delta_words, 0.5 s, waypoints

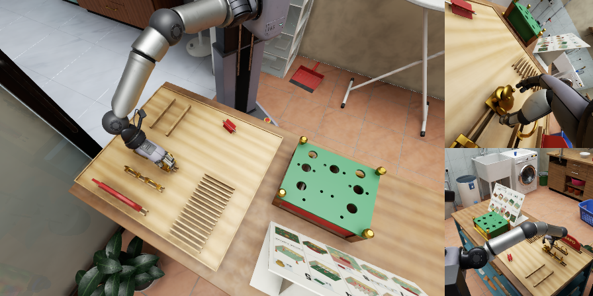R -220 680 328, 1 100 1, 87 0 -49, 62, tips 12 2 105, 20 77 105, 5 76 105, -9 34 55. Base. Camera 748, -2 88 48, 100 3 0

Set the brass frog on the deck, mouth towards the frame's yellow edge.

R down 30 near 1 tipaway 0 open 1t500499500i500500500m500500500r500500500 B500500500
